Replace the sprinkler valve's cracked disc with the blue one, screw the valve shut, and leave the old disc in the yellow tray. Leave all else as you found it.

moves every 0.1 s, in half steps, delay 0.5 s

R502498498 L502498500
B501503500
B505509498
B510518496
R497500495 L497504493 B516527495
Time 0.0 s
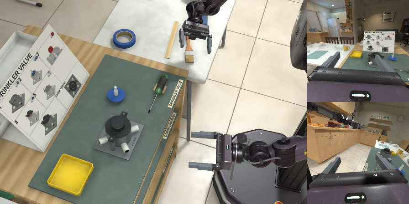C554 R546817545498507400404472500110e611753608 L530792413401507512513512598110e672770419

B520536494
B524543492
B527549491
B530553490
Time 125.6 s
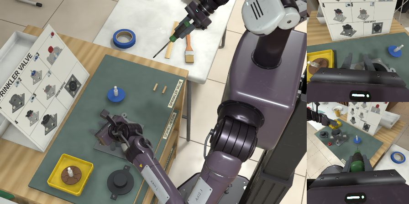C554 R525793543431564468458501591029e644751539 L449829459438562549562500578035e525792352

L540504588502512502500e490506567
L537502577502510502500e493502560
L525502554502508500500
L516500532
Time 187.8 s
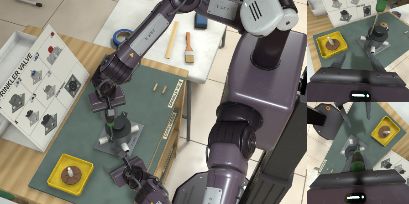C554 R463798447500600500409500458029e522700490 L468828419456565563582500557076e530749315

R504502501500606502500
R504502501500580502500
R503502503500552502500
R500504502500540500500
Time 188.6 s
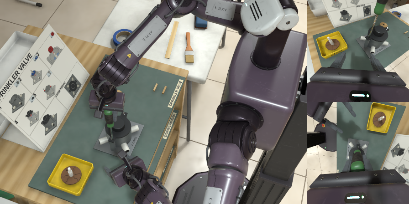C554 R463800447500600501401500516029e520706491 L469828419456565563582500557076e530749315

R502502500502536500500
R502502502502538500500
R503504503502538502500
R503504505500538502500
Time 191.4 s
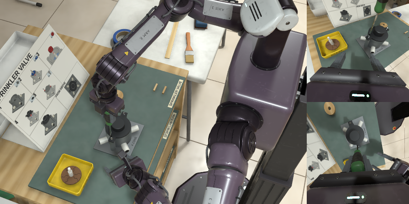C554 R462800448498600501578502437029e518711494 L469828419456565563582500557076e530749315

R508504500496556499500e498504498
R508504500496566499500e497508497
R506504499496566499500e497506495
R507504497498566500500
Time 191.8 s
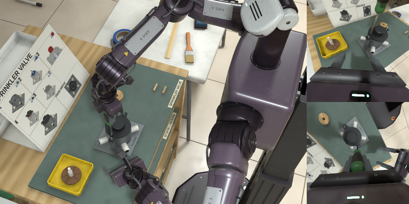C554 R462800448499600502565502424029e518711493 L469828419456565563582500557076e530749315

R505504497498566500500
R504504501496568499500
R502504500496562499500
R502504498498538500500
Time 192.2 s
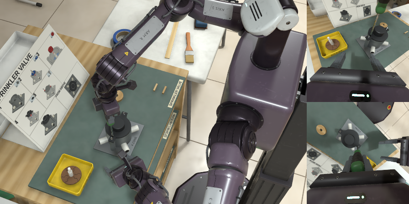C554 R462800448499600501536502407029e518710494 L469828419456565563582500557076e530749315

R506504499498514502500
hold
hold
R502494498498492500500
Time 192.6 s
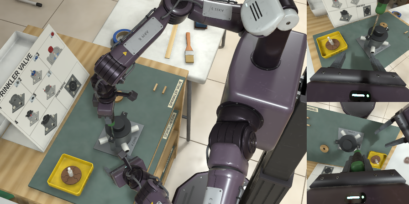C554 R463800448500600502493502400029e518713494 L469828419456565563582500557076e530749315

R504488499498478500500e501486488
R504486499500446500500e505474487
R504492501500414500500
R504496501500402500500
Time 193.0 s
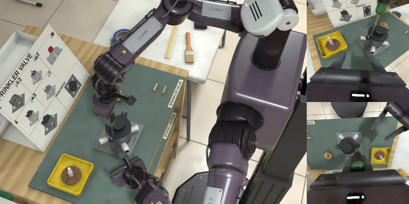C554 R463800448499600501470501405029e517714495 L469828419456565563582500557076e530749315

R504498501500400500500
R503498503500398500500e508474483
R503498503500398500500
R503498503500398500500
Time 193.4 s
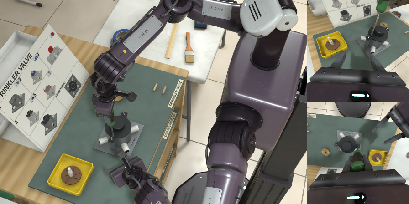C554 R463798447500600501490501400029e518711494 L468828419456565563582500557076e530749315

R503500503500406500500
R504506501500442500500
R502512500500484500500
R504510499500524502500e489526502
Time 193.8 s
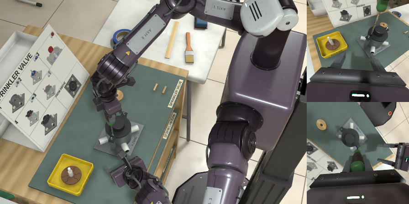C554 R463798447500600500562500421029e520706492 L469828419456565563582500557076e530749315

R502504498500552502500e490528508
R504504501498564502500
R503504503496566501500
R502504502496566499500e493520503
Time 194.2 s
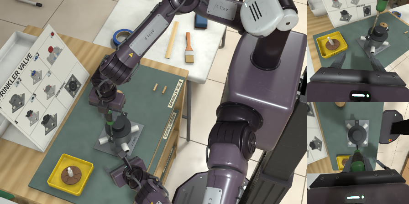C554 R463799448500600501596500473029e521702490 L469828419456565563582500557076e530749315

R502504498498568500500
R504504501498568500500
R504504499498566500500
R504504499498566500500
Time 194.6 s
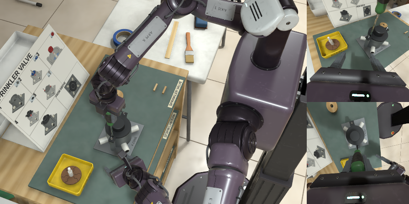C554 R463800447499600502584501446029e520706491 L469828419456565563582500557076e530749315

R506504499498566502500e495516503
R506504501496566501500
R506504501496562501500
R504504501496540499500
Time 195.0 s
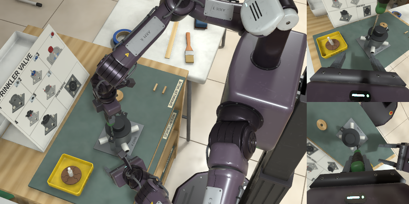C554 R462800448499600501548502412029e519709493 L469828419456565563582500557076e530749315

hold
R502504498498504500500
hold
R504504499
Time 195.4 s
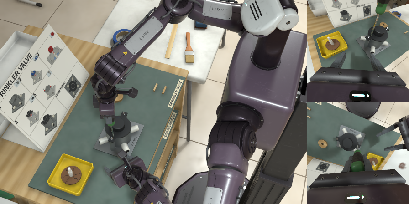C554 R462800448499600502501502400029e518712494 L469828419456565563582500557076e530749315

R506502499498500502500
R502494498498492500500
R502486498498480500500e506476491
R503486503498448500500e509462488
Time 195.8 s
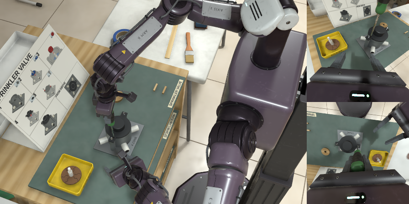C554 R462800448500600501484501401029e517714494 L469828419456565563582500557076e530749315

R506492501500416502500
R503498503500402500500
R503498505500398500500
R503498503500398500500
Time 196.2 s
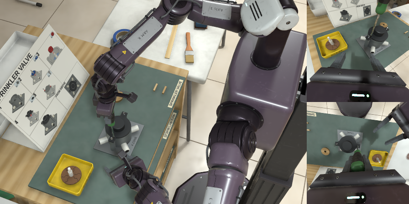C554 R462800447500600501486501401029e517714494 L469828419456565563582500557076e530749315

R504498499502398500500
R504498499502398500500
R504500501500406500500e503492488
R504506501500442500500
